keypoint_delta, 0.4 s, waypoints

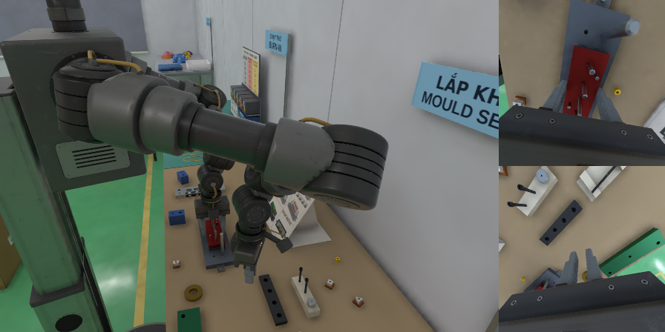R 3 585 539, 0 100 0, -27 0 -96, 16. L -123 679 822, 0 100 -1, 97 0 25, 54. Base. Camera 728, 0 46 89, 100 0 0

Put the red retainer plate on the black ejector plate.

R500500500 L500504500488500497512500503 B500500500
